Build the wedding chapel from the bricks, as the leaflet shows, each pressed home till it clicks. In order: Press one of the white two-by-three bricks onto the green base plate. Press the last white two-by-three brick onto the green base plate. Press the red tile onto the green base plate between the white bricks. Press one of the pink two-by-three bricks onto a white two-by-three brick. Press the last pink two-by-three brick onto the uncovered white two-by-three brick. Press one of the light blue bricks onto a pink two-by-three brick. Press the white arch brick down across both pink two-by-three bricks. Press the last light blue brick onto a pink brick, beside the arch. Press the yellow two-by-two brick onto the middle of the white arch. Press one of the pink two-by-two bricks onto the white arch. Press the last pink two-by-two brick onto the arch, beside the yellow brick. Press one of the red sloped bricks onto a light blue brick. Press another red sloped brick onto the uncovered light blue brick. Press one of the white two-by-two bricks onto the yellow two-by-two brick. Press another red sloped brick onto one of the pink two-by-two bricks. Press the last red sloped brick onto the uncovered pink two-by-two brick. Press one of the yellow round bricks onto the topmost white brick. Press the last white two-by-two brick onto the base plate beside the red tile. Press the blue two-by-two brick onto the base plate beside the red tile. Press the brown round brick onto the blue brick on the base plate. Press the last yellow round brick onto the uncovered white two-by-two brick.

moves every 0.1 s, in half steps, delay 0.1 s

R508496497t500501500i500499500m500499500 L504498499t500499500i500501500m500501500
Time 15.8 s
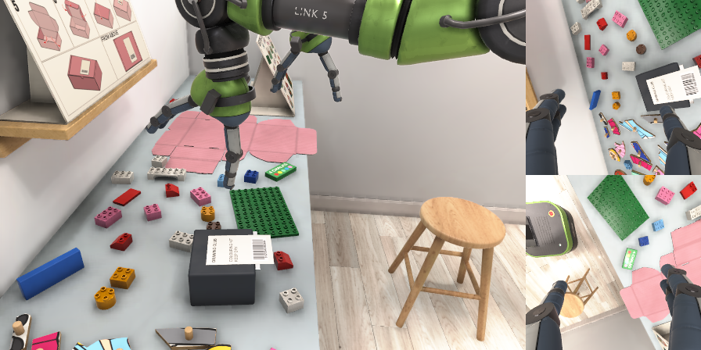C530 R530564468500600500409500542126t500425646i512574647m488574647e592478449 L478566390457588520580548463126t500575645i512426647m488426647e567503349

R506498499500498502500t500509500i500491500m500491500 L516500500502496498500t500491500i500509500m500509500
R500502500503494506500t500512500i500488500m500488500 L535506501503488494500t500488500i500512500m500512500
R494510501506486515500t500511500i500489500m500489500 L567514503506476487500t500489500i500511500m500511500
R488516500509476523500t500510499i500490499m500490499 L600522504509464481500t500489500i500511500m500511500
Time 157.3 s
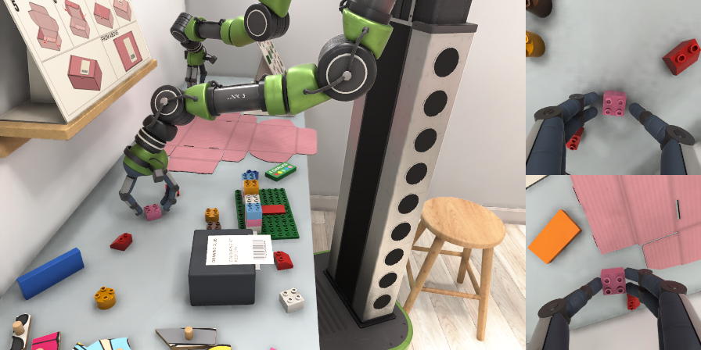C530 R448609606500600500470500405027t500478645i512522646m488522646e513541540 L445623432500600500412500453038t500528646i512473647m488473647e542540427

R541484341500450500500 Li500502500m500502500
R541484341498450499500 L501500498t500493498i500505498m500505498
R538484341498450499500 Lt500497500i500503500m500503500
R538484341497452500500 Lt500495499i500505499m500505499
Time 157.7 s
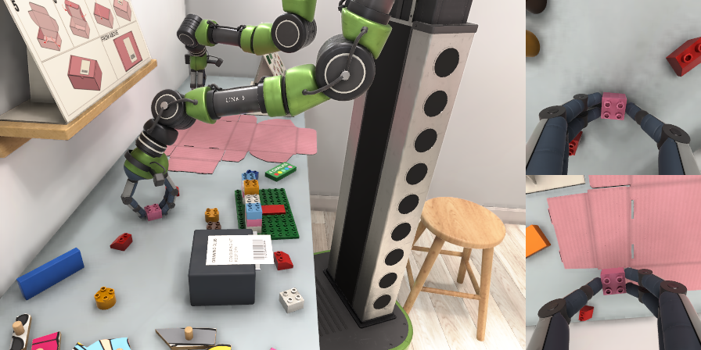C530 R454607581500600501497501400027t500478645i512522646m488522646e532543528 L445624432500600500412500453029t500524645i512477646m488477646e542540427

R538486341497452500500 Lt500491497i500508498m500508498
R539486339497450500500 Lt500489496i500509497m500509497
R538486341497450500500 Lt500491497i500507498m500507498
R538486341497450500500 Lt500492498
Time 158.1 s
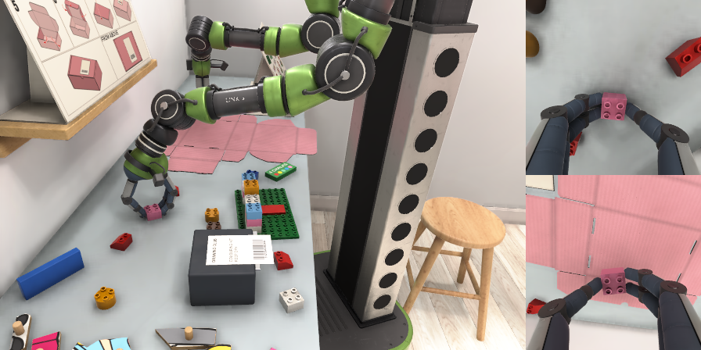C530 R459605555500600501525501403027t500478645i512522646m488522646e549541526 L445624432500600500412500453027t500522645i512478646m488478646e541540427

R540486342497450500500 Lt500493498
R541486343497448500500
R548486348498444499500 Li500506499
R555486353498440499500 Lm500506499
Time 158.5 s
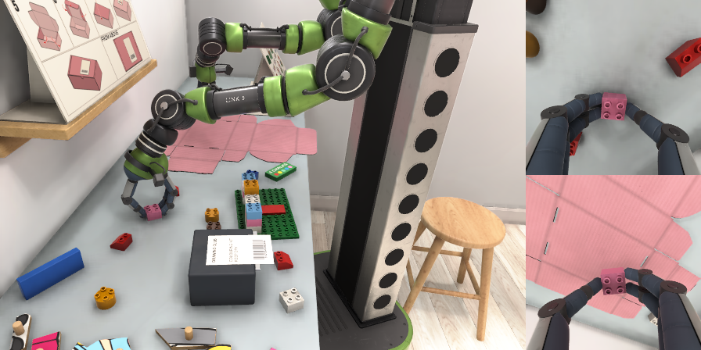C530 R466602530500600501551501414027t500478645i512522646m488522646e558539536 L445624432500600500412500453027t500523645i512478646m488478646e541540427

R562486360498436499500 Lt500494499
R564486364497434500500
R567486366497432500500 Li500505499
R568484365497430500500 Lt500495499i500504499m500505499
